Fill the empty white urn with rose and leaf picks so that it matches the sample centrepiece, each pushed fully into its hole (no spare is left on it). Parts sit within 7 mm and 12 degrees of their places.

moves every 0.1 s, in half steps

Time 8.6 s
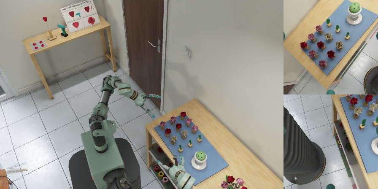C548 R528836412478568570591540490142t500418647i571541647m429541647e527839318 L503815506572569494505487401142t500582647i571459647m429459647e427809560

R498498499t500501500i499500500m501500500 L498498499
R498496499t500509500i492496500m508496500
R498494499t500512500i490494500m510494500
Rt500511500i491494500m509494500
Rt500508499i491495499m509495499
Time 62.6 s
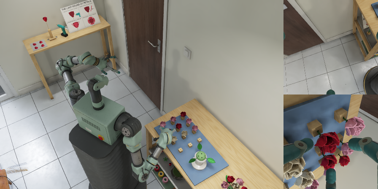C548 R532898512513571569514430570061t500461647i534520647m466520647e481884423 L431804595563569536560487421142t500582647i571459647m429459647e338798596

hold
hold
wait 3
R501498496
R504498495502500501500
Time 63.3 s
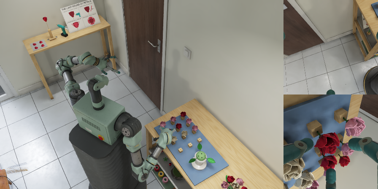C548 R532899513513571569514430570061t500461647i534520647m466520647e481884423 L431804594563569536560487421142t500582647i571459647m429459647e338798596

hold
hold
hold
hold
R502504501
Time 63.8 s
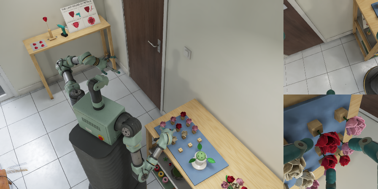C548 R532899512513570570514429569061t500461647i534520647m466520647e481884423 L431804594563569536560487421142t500582647i571459647m429459647e338798596

R503508505
R504518516
R506526523498500499500
R508534529
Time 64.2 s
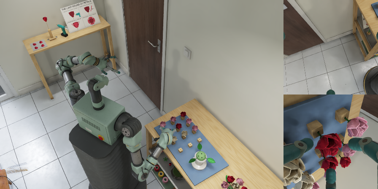C548 R533901514513571570514429569061t500461647i534520647m466520647e481885425 L431804594563569536560487421142t500582647i571459647m429459647e338798596

R508536531
R507528527
R503520518e489510530
R502510509e490508522
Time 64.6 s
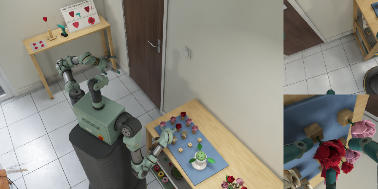C548 R534906519513571569514430570061t500461647i534520647m466520647e480886430 L431804595563569536560487421142t500582647i571459647m429459647e338798596

Re492506514
hold
Rt500504500i496498500m504497500
Rt500511500i490494500m510494500
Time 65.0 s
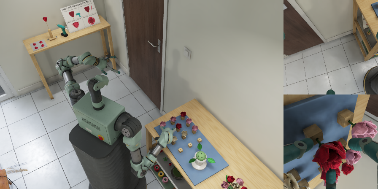C548 R534907519513571569514430570060t500462647i533519647m467519647e479887432 L431804594563569536560487421142t500582647i571459647m429459647e338798596

Rt500502499i498498499m503498499
Rt500502500i498499500m503498500
Rt500501500i499499500m502499500
Rt500504500i497498500m504498499
